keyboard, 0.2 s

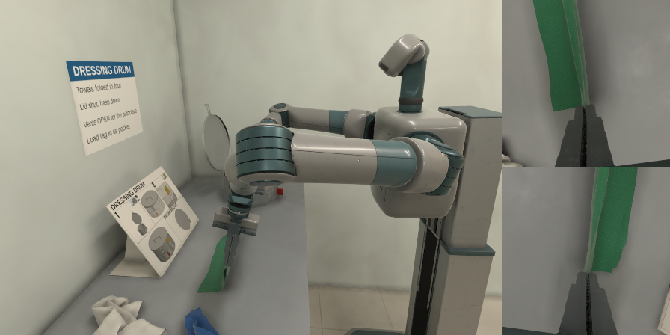R -61 566 1127, -23 97 3, -97 -23 11, 3. L -95 566 828, -23 97 2, 97 23 -12, 3. Base. Camera 667, -1 31 95, 100 4 0

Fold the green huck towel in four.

R> d25 f24 s2 i1 j4 z2 L> d24 f25 s3 j4 z2
